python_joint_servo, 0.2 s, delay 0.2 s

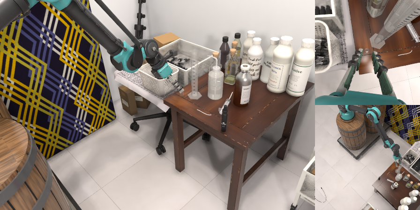R joints -94 69 146 -13 63 28, 198 816 53, 17 47 -87, 94 -35 0, 30. Camera 931 114 727, -63 49 -60, 66 74 -9
arm.servo_j([-1.647, 1.198, 2.541, -0.235, 1.099, 0.486])
arm.gripper.move(0.030)

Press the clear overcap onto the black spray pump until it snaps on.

arm.servo_j([-1.642, 1.264, 2.530, -0.232, 1.098, 0.480])
arm.gripper.move(0.029)
